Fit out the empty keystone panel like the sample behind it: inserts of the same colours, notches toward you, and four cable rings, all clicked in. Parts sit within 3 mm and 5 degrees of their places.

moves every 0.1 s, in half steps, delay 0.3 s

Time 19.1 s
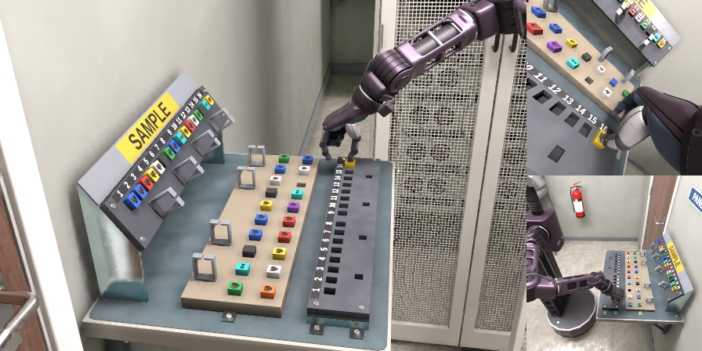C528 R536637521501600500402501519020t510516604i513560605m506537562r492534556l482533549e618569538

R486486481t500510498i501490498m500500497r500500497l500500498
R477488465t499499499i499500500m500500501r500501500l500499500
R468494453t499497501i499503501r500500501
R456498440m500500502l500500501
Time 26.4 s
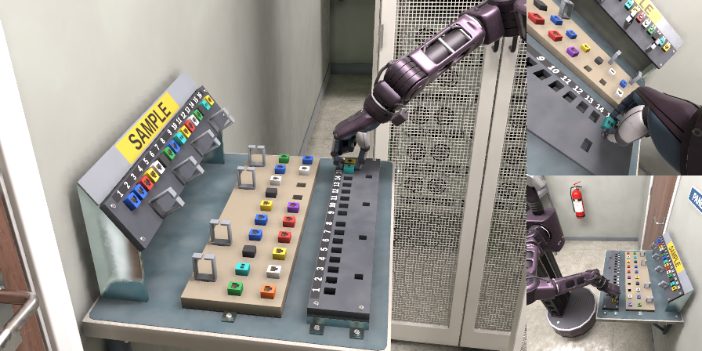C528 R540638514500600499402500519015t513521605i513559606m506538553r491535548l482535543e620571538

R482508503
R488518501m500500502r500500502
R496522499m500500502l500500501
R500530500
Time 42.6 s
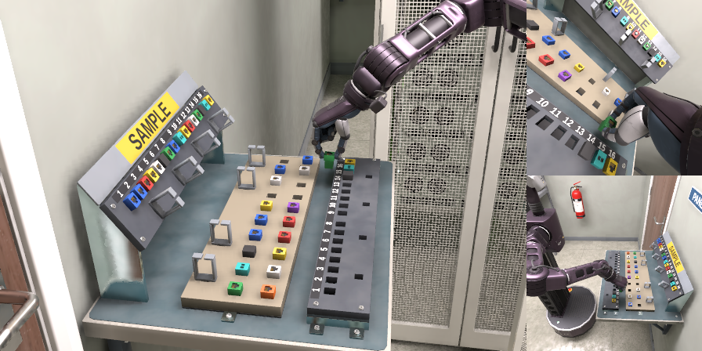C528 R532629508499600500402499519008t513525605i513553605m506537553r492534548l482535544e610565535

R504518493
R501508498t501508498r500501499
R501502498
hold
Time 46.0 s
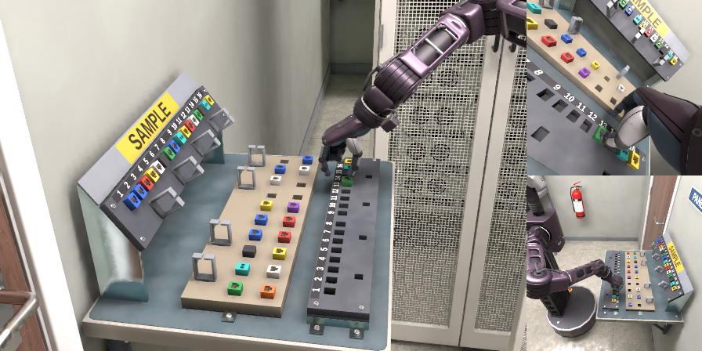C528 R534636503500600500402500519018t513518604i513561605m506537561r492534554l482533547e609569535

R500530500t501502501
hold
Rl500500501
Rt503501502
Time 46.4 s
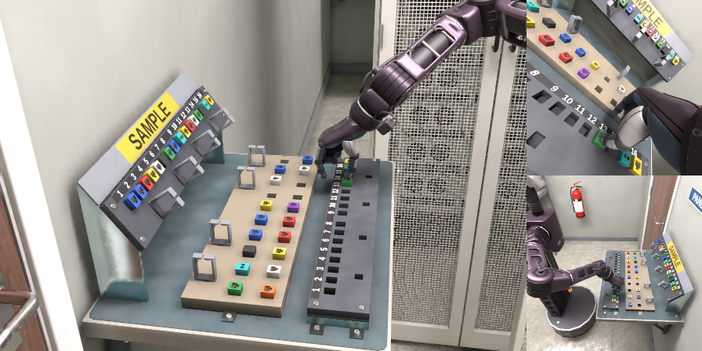C528 R532637502500600500402500519019t511517603i513561606m505536562r492534556l482533549e607569535

hold
R499516504t504502502
R499502504t504503501i500498500
R494492508t502504499i500495499
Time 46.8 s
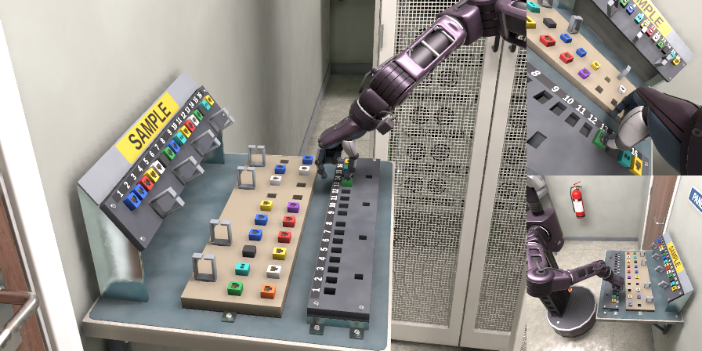C528 R532637502500600499402500519019t511517604i513561606m505536562r492534556l482533550e607569535

R487488512t500503499i500498500
R476488524
R462492536t499499500
R455496544e479490492
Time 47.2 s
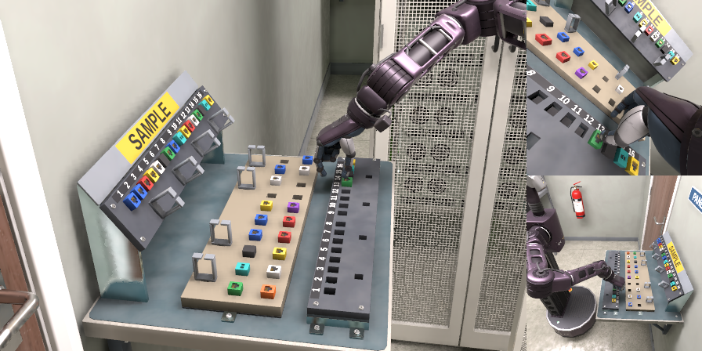C528 R531636504501600500402501519014t514520605i513558605m505536562r492534556l482533550e608569535

R455500546
R463502538
R476506524
R489506512
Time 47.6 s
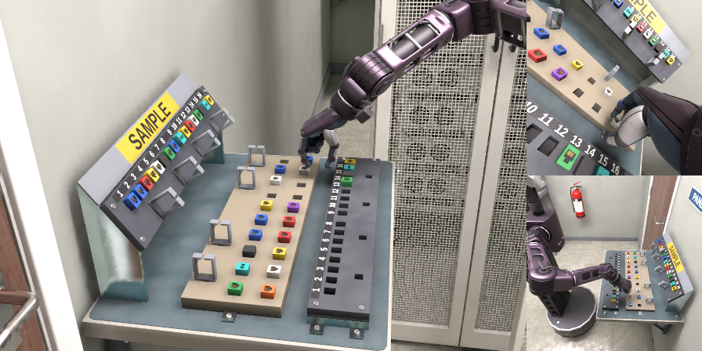C528 R523635512500600500402500519015t513520604i513559606m505536562r492534556l482533550e605568534

hold
hold
hold
R501512498
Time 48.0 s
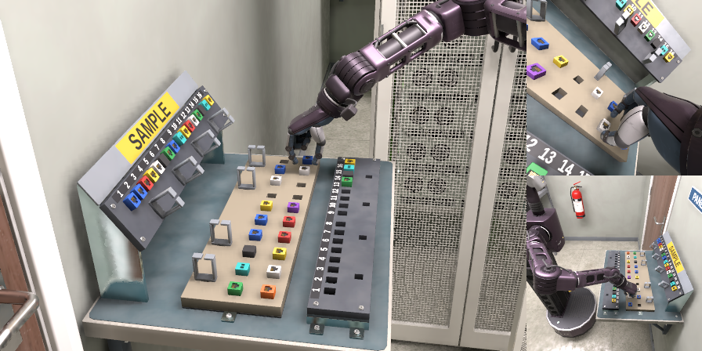C528 R519636517500600500402500519015t513520604i513559606m505536562r492534556l482533550e602568533

R499526498
R499524498500498500500
R501516498
R501506498
hold
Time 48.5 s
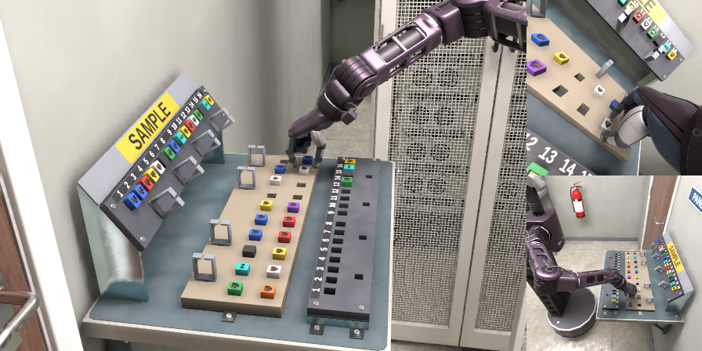C528 R519639517500600500402500519015t513520604i513559606m505536562r492534556l482533550e601569532

hold
Rt500505500i500494500
hold
Rt500505500i500494500
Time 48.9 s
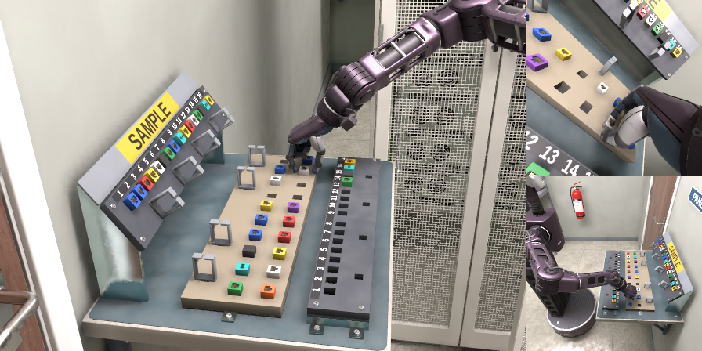C528 R519641517500600500402500518015t513520604i513559606m505536562r492534556l482533550e601570532

Rt500504500i500493500
Rt500501500i500497499
Rt500505499i501493498m500500499r500500499l500500499
Rt501509497i502490496m501500497r500500497l501500498
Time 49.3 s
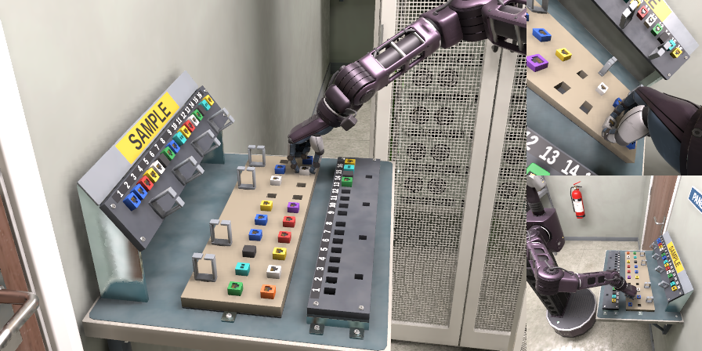C528 R518641517500600500402500518009t513524605i513555606m505536562r492534556l482533550e601570532

R501492498
R501482498t500510497i501490497m500500497l501500498
R501470498m500500497r500500498l501500498
R503464497r500500498
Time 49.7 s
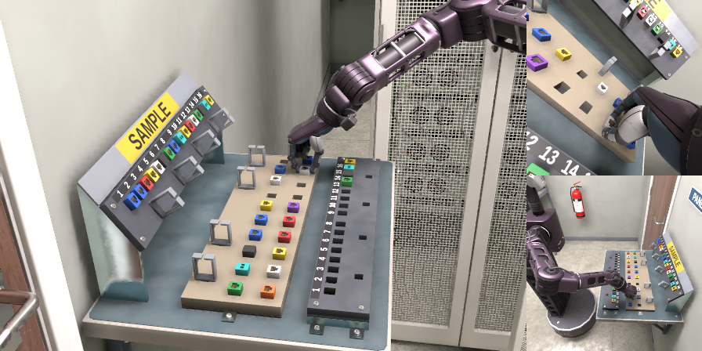C528 R519641517500600500402500518007t513525604i513553605m505536560r492534554l482533549e601570532

R509458489t501509498m500500497r500500498l500500498
R517458479
R533470457m500500497r500500498l500500498e521482507
R550486436500502500500
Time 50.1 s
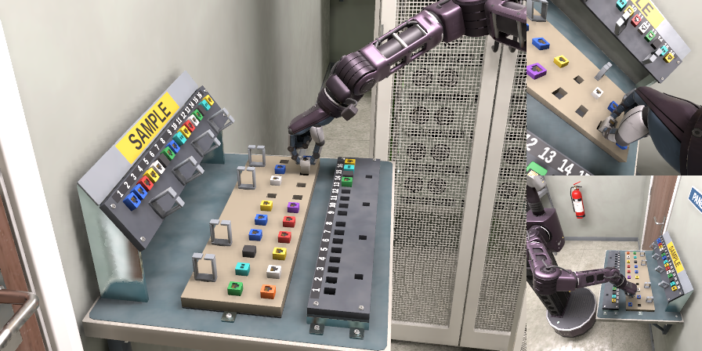C528 R519635517500600500402500518007t512525604i513553605m506536557r492534552l483533547e602568533

R560494426
R560498426m500501499r499501498l500501499
R551506438
R540516451
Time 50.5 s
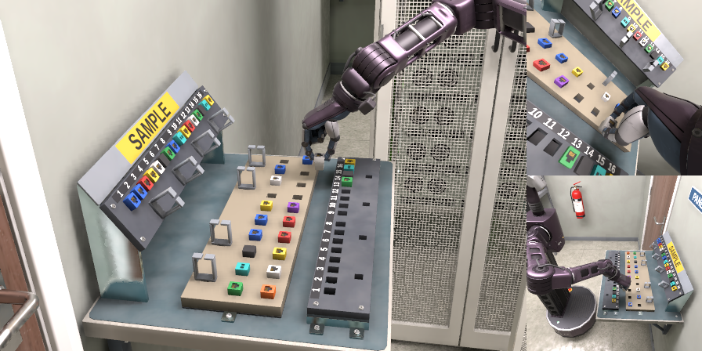C528 R527630507500600500402500519007t513525604i513553605m506536554r492533550l483533545e606565534

R523520472
R509520489r500501499l500501499
R501514496
hold
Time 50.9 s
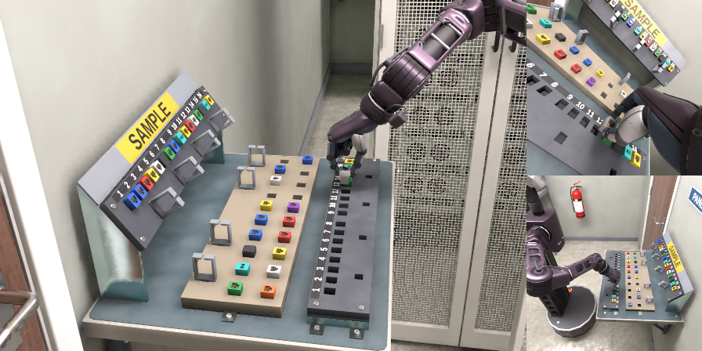C528 R537632495499600500402499519008t513525604i513553605m506537553r491534548l482534544e608567535

hold
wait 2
R500502500499500498500
R498504501498498499500
R500508500
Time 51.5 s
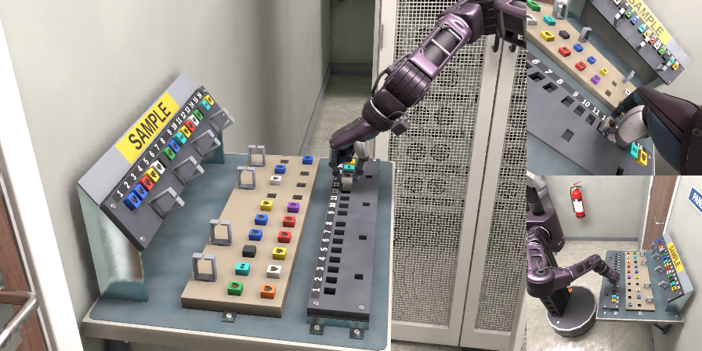C528 R537634495500600500402500519008t513525604i513553605m506537553r492535547l482535543e607568535

R501510498500500500500
R501512498
R499512498
R499512498e498500501
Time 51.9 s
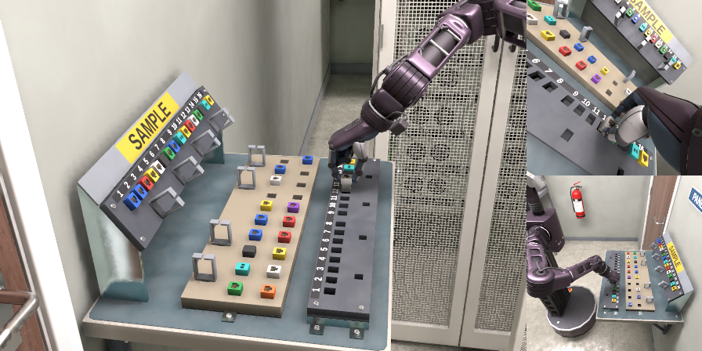C528 R537635495501600498402501518008t513525604i513553605m506537553r492535547l482535543e607569535

R501510498e495500497
R501510498e498504499
R501508498e500504500
hold
